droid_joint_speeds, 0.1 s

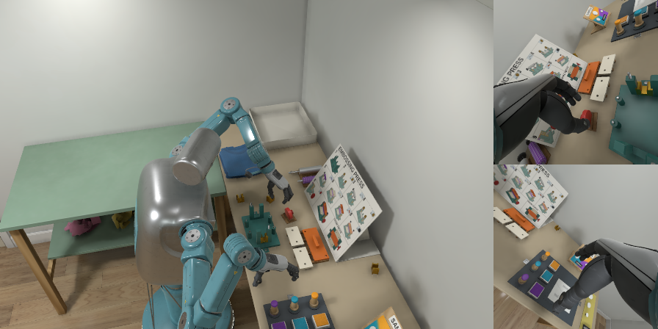R joints -60 79 135 116 104 -109 19, 320 -469 317, 0 0 -100, 100 0 0, 96, tips 15 -12 123, 24 105 124, 6 106 125. L joints 130 32 -103 122 79 -56 58, 475 24 148, -1 -1 -100, -77 64 0, 41, tips 15 -19 124, 24 -75 125, 6 -75 125. Torso joints 175. Base. Camera 107 -1194 1423, 14 75 -65, 98 -22 -3

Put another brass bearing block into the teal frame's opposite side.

[0.00, 0.00, 0.00, 0.00, 0.00, 0.00, 0.00, 0.00, 0.000, 0.000, 0.000, 0.000, 0.000, 0.000, 0.000, 0.000, 0.000, 0.02, 0.09, -0.08, -0.03, -0.22, -0.31, 0.61, 0.57, 0.000, 0.000, 0.000, 0.000, 0.000, 0.000, 0.000, 0.000, 0.000, 0.000, 0.000, 0.000, 0.00]
